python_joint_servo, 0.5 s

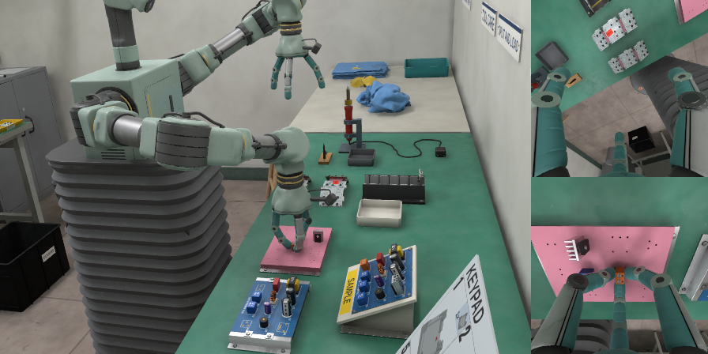R joints 95 37 -110 104 -115 86 -19, 487 -186 33, 0 0 -100, -49 -87 0, 14, tips 0 -14 147, 14 8 147, -12 7 147. L joints 121 45 -92 109 -107 126 -67, 417 213 311, 0 0 -100, 0 -100 0, 142, tips 0 82 147, 71 -41 147, -71 -41 147. Torso joints 315. Base. Camera 753 -1245 637, -27 89 -37, 96 26 -8
right.servo_j([1.661, 0.653, -1.928, 1.817, -2.012, 1.494, -0.339])
right.gripper.move(0.014)
right.move_thumb(0.000, -0.014, 0.147)
right.move_index(0.014, 0.008, 0.147)
right.move_middle(-0.012, 0.007, 0.147)
left.servo_j([2.109, 0.779, -1.605, 1.911, -1.865, 2.192, -1.172])
left.gripper.move(0.142)
left.move_thumb(0.000, 0.082, 0.147)
left.move_index(0.071, -0.041, 0.147)
left.move_middle(-0.071, -0.041, 0.147)
torso.move(0.315)
base.move(0.000, 0.000, 0.000)

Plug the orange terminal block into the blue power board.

right.servo_j([1.703, 0.745, -1.902, 1.866, -2.009, 1.561, -0.136])
right.gripper.move(0.000)
right.move_thumb(0.000, -0.013, 0.146)
right.move_index(0.011, 0.006, 0.145)
right.move_middle(-0.009, 0.006, 0.146)
left.servo_j([2.109, 0.779, -1.604, 1.912, -1.865, 2.193, -1.171])
